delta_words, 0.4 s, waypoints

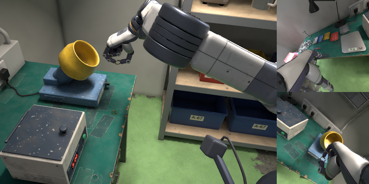R -44 479 699, 0 100 -1, -100 0 10, 7, tips 18 31 106, 18 62 108, 7 45 65, -10 42 57, -22 41 52. L 64 412 66, 0 100 0, 92 0 38, 96, tips 15 12 123, 21 -106 124, 4 -106 125, -13 -107 122, -28 -104 102. Base. Camera 672, 4 66 75, 100 -6 0

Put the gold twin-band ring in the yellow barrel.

R left 72 down 5 away 36 cw 2 close 4t500502499i501496498m500500500r500500500l500500500 L right 0 B500500500
